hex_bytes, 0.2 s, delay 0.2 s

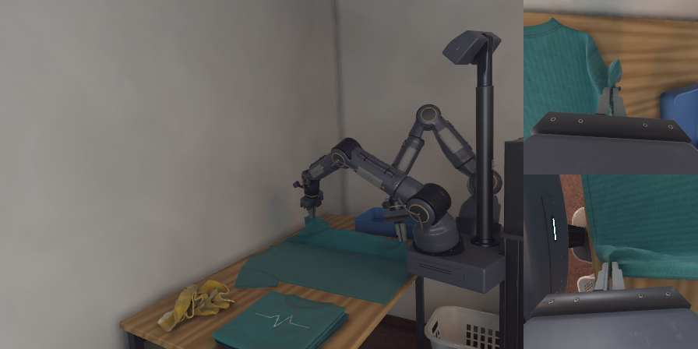R 533 550 1611, 7 96 -27, -78 22 59, 5. L 199 493 1872, 1 91 42, 74 -29 61, 4. Base. Camera 1404, -1 15 99, 100 8 0

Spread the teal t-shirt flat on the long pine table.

89880081384179480BF087EC6FA79D7BC7FD779F13800800800
